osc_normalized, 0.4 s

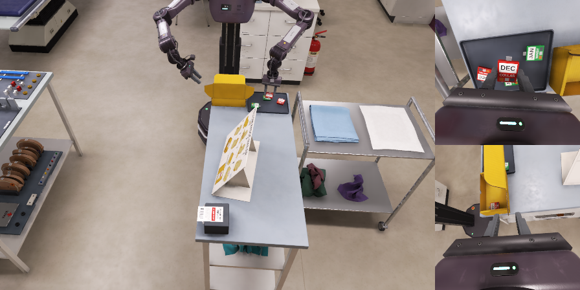R 557 -174 1038, -9 64 -76, 99 0 -12, 35. L 512 260 915, 7 -1 -100, -21 -98 -1, 43. Base. Camera 2145 5 2181, -68 -3 -73, -5 100 1

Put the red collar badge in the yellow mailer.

[0.000, 0.000, 0.000, 0.000, 0.000, 0.000, 0.36, -0.186, -0.273, 0.107, 0.052, -0.058, -0.410, 0.32, 0.000, 0.000, 0.000]
